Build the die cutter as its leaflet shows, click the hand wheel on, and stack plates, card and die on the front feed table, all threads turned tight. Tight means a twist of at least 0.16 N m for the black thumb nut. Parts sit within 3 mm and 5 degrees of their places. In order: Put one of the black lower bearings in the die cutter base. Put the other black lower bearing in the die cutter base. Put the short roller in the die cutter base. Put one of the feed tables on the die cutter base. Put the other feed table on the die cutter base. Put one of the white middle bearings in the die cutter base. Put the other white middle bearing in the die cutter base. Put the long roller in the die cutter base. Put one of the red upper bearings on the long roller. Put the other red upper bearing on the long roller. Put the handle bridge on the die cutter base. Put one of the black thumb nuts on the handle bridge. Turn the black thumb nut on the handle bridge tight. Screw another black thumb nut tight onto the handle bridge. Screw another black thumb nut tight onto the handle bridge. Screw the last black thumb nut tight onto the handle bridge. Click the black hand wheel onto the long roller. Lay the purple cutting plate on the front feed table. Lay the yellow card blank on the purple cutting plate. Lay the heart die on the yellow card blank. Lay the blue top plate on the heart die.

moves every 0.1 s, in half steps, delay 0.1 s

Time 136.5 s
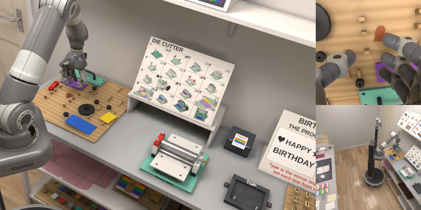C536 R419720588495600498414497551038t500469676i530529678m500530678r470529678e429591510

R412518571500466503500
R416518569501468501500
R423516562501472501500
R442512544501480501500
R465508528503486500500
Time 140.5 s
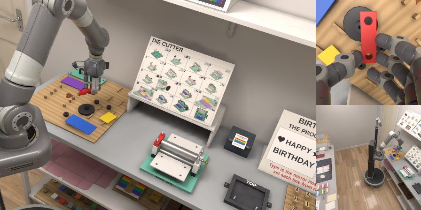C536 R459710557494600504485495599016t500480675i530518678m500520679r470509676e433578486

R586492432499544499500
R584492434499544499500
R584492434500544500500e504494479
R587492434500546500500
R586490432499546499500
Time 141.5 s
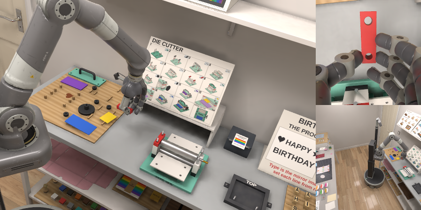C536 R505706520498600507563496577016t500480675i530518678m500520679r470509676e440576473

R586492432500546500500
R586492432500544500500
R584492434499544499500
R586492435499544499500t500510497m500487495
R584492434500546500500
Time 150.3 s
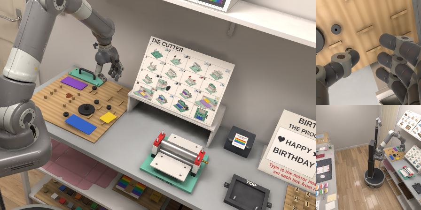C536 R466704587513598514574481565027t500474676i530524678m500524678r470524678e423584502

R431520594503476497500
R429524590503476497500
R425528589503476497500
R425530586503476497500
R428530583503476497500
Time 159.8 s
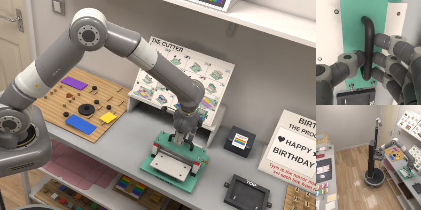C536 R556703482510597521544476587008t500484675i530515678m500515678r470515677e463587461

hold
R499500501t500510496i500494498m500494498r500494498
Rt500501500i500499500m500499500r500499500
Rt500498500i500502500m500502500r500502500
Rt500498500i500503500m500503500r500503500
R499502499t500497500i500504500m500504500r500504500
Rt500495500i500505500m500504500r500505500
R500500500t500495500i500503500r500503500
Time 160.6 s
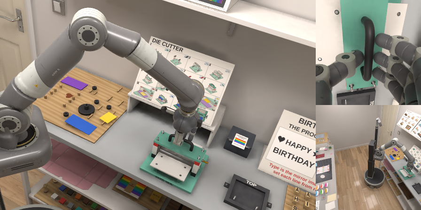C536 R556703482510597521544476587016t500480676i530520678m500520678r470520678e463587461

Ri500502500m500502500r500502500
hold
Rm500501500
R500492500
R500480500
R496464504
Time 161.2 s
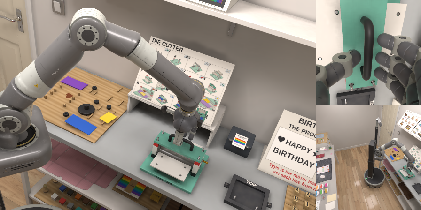C536 R556701482510597521544476587022t500476676i530522678m500522678r470521678e462586461

R486450512
R479454519500502500500
R478476520
R485494516
R495498506499500501500
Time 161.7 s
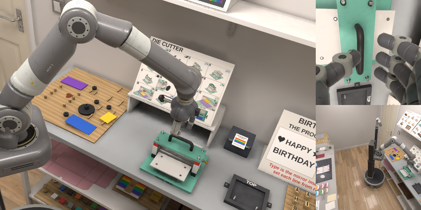C536 R552693486511597521545476586022t500476676i530522678m500522678r470522678e456582462

hold
R500500500
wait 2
Rt500499500i500501500m500501500r500501501
Rt500490504i500515504m500510503r500514504
Rt500471507i500547505m500532506r500547505
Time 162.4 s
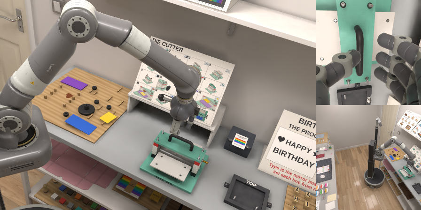C536 R552693486510597521545477586026t500474676i530525679m500524679r470524679e456582462

Rt500445504i500577494m500554503r500577493
Rt500444498i500583478m500555497r500584478
Rt500454493i500559474m500540494r500560475
Rt500476493
Rt500488496i500512490
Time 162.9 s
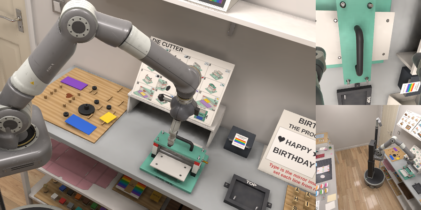C536 R552693486510597521545477586152t500412678i530619661m500588679r470620661e456582462

Rr500505496
R499500501t500501499m500497500
R489500512t500511500m500489500
R474498525500502500500
R449496545497504500500t500510499m500490499
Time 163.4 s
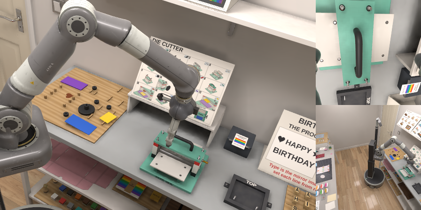C536 R549693489510597521545477586140t500417677i530624657m500580679r470624657e454581463

R428496564496504502500t500508499m500490499
R414496573496504502500t500507499m500490499
R409498571494506503500t500506500m500489500
R404498567494506503500t500507500m500488500
R403500565497504503500t500507500m500487500
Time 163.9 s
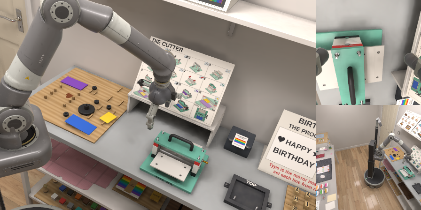C536 R526692508510598516550481584115t500427676i530624657m500565678r470625657e439574467

R401500564497504503500t500508500m500488500
R400500562496506504500t500508499m500488500
R400500562496506504500t500508499m500488500
R401502561496504504500t500509500m500488500
R400502560496504504500t500509500m500488500
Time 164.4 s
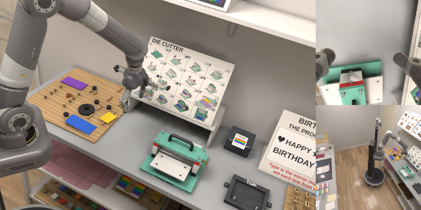C536 R498692526508599512555485582085t500438676i530624657m500546678r470625657e425570468

R400502560497504503500t500510500m500488500
R403506562496506502500t500510500m500488500
R406512565496506504500t500510500m500495500
R422532572496506504500t500512500m500495500
R441554577496506504500t500512500m500496500
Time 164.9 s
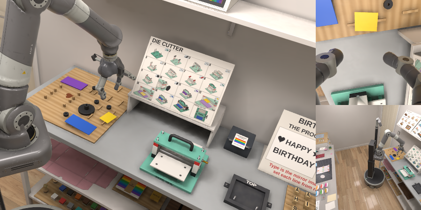C536 R472696544507599508560490579059t500451676i530624657m500534678r470625657e420570473

R468576575496506504500t500512500e527534588
R494588568496506504500t500512500m500498500e533546597
R513592559497506503500t500502499i500500501m500495499r500499500
R524588550500504503500t500509498i500497503m500485496r500496503
R519566535501502501500t500501500i500500501m500499500r500501499
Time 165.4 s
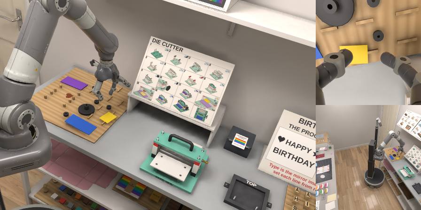C536 R471722563503600502565496576034t500465675i530623658m500522676r470622659e430583498

R513540521501502501500t500508499i500497503m500493498r500498502
R507516510t500502501i500502498m500509502r500502498
Ri500501499r500501499
hold
Ri500504497
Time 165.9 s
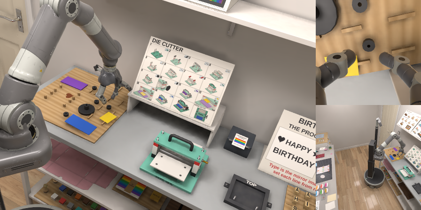C536 R472725565502600503566496575038t500468676i530622659m500529678r470624657e433587502

hold
Ri500502498
R501500499
hold
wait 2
R501514501
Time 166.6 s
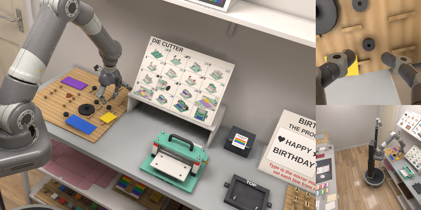C536 R472725565502600503565496575039t500468676i530625657m500530678r470624657e433587502

R501530501
R501544501
R501548501500500497500
R501538501
R500524500t500504500m500496500
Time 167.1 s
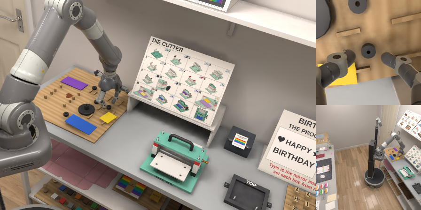C536 R473735565503600503565496576039t500468676i530625657m500530678r470624657e435592508

R500512500t500512500m500489500
R500506500t500512500m500488500
Rt500502500m500498500
Rt500507498i500497503m500494498r500497503
Rt500510497i500493506m500490496r500493506
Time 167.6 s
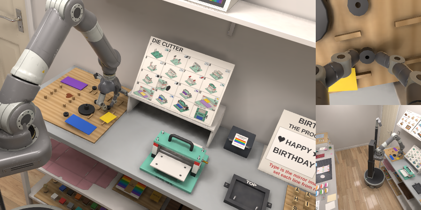C536 R472737565503600502565496576025t500473676i530625657m500521678r470624657e436593508

Rt500512497i500493506m500488496r500493506
R501504501i500492506r500492506
R501490501i500492506r500492506
R500472497501498499500i500492506r500492506
R491444478500488500500t500508498i500492505r500492505
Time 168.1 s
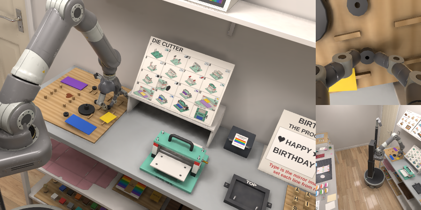C536 R473735565503600503565496576019t500476676i530614666m500519677r470614666e435591507

R480424457500476500500t500507498i500492505m500489497r500492505
R479414447500470500500i500492505r500492505
R481414444500468500500i500492505m500489496r500492505
R498422435500466500500r500492504
R518432426499464501500
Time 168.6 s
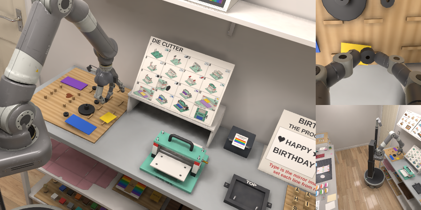C536 R468714553503600505544494590019t500477676i530602674m500519678r470602673e428576485

R540450422497464503500
R559468423497462503500r500496501
R573484426499464501500
R578492428497468500500
R580498430497470500500
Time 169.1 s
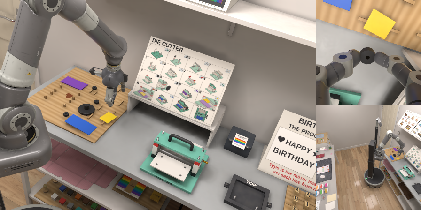C536 R482704531501600505511495599019t500477676i530600675m500519677r470594676e429572472

R581500431500470500500
R581500431500470500500
R581498431499470499500
R580498432499470499500
R580498432499470499500
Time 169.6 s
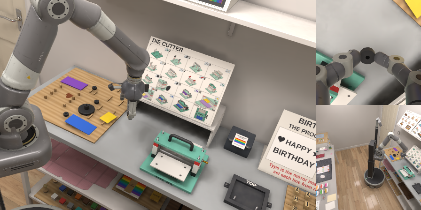C536 R504703512499600505481495598019t500477676i530600675m500519677r470594676e439574467

R580498430499470499500
R579500431500468500500
R579502434500466500500
R573502440499468499500
R554502455499480499500
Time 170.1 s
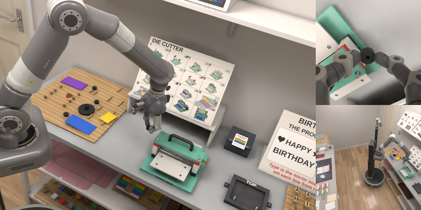C536 R526703493498600504451495587019t500477676i530600675m500519677r470594676e452579461

R532504472499492499500e517510499
R512504487
hold
hold
R500498500
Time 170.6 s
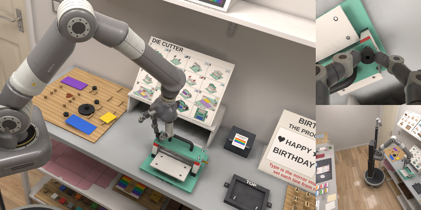C536 R532704487498600504446496584019t500477676i530600675m500519677r470594676e454581461

hold
hold
R501502501
R500506503501498499500
R500508503
R501508501
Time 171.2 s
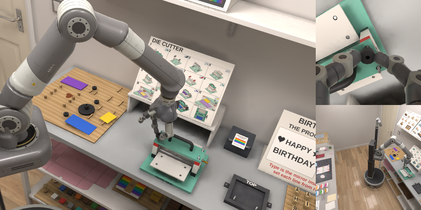C536 R532705488498600504445496584019t500477676i530600675m500519677r470594676e455581461

R501510501
R500510500
R500508500
R500508500
R500510500
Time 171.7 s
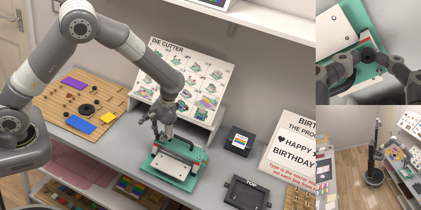C536 R532707488498600504445496584019t500477676i530600675m500519677r470594676e456582461

R500510500
R500506500
R500500500
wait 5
R501500501t500506498m500490496
Rt500503499m500496498
Rt500499500m500501500
Rt500498500m500502500
Rt500497500m500503500
Rt500497500
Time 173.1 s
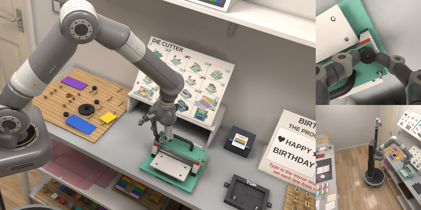C536 R532709488498600504445496584023t500474676i530600675m500521677r470594676e456582461

Ri500503498m500502500r500504498
Ri500511493m500502501r500513494
Ri500514491m500502501r500520489
R504500493496500499500i500515490m500502501r500522487
R509502484493500496500i500515489r500517488
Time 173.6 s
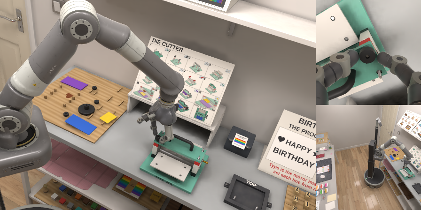C536 R533709487499600503445497584028t500472676i530612667m500524678r470613666e456582462

R525502485i500511491r500511492
R545500490
R525502523m500495499
R475502564m500492498
R452498548499500499500m500496499
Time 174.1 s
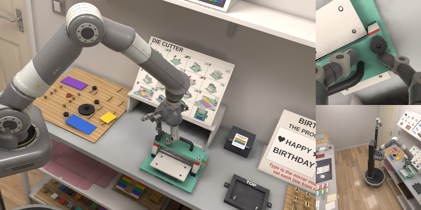C536 R536709492499600501445499584030t500472676i530623658m500526678r470624658e458584465

R463498490i500501499m500499500r500501499
R461502463m500501500
R438502472t500505499
R467500471t500507498
R525500441t500508498
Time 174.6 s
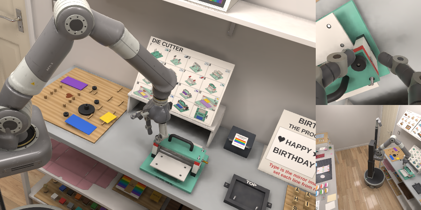C536 R526709488501600500445500584032t500470676i530624657m500526678r470624657e452579462

R549502450t500504499
R537502505t500501500
R539498534t500499501
R559500525m500493499
R529502530t500499500m500491498
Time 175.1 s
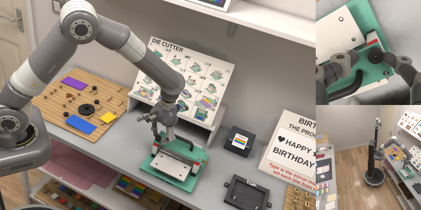C536 R538709486500600500445500583035t500473676i530624657m500532679r470625657e459584462

R472500562m500490498
R449496548m500497500
R463498493m500501500
R462502464
R441502475t500505499m500502500
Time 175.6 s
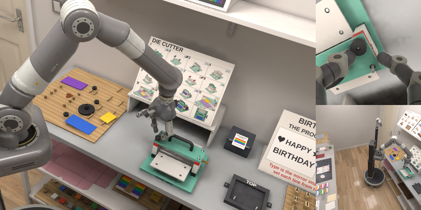C536 R531709490501600500445500583033t500467677i530624657m500524678r470625657e454581463

R467500471
R524500440t500508498
R549502450t500505499
R537502507t500501500i500501500
R539498534
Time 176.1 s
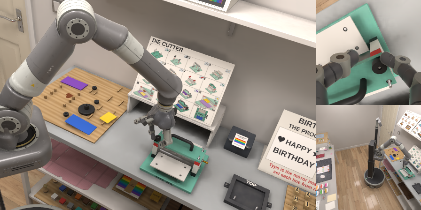C536 R531709482499600501445499584034t500474675i530624657m500531679r470625657e456581460

R559500525t500499500m500494499
R529502530t500499500m500492498e513514524
R475500562m500491498
R451498550m500496499
R462498491m500500501
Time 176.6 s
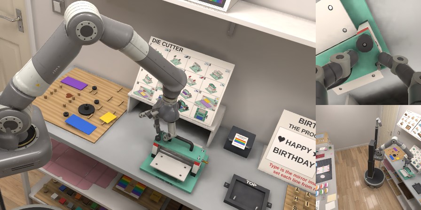C536 R533708494501600500445501583031t500470676i530625657m500524677r470625657e457583466

R461502463m500502501
R440502474
R468500473t500506499
R525500441t500507499
R548502452
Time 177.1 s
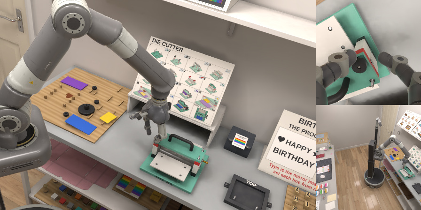C536 R529709483501600500445500584030t500472676i530625657m500525678r470625657e453580461

R537502507t500501500
R539498534t500499500m500496499
R557500524m500493498
R528502529m500491498
R472500562m500491498
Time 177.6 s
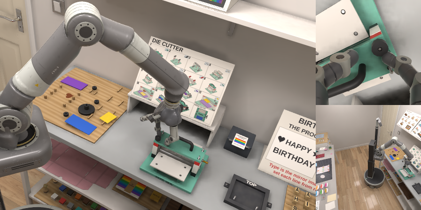C536 R539709487499600501445499584031t500472676i530625657m500527678r470625657e460585463

R451498550m500496499
R463500493m500501500
R461502463
R440502474t500504499
R448500500t500507499
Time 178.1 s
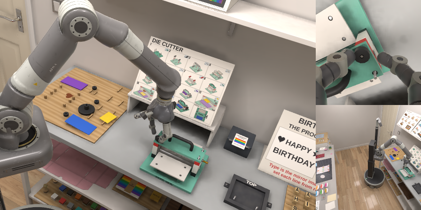C536 R527709489501600501445500584035t500467677i530625657m500525678r470625657e452580463

Rt500508498
R497502503t500509498
hold
R500500503t500506499
R519500480t500505499
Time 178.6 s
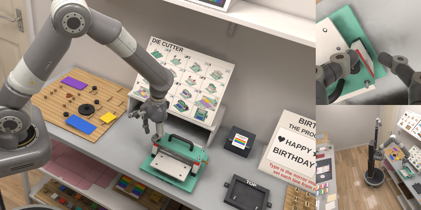C536 R524709490500600500446500584028t500473676i530625657m500525678r470625657e450579463

R547500448
R550502456t500501500
R530502495t500497500
R519500521t500496501m500499500
R526500522t500496501m500497500
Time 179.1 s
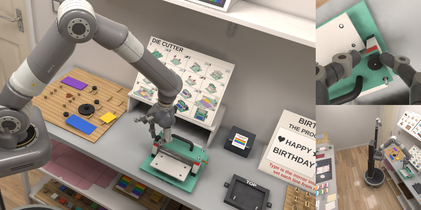C536 R532709485500600501445499584030t500475675i530625657m500528678r470625657e456582461

R531502510
R531500502m500495499
R509500520m500494499
R479500543
R467500535m500498500
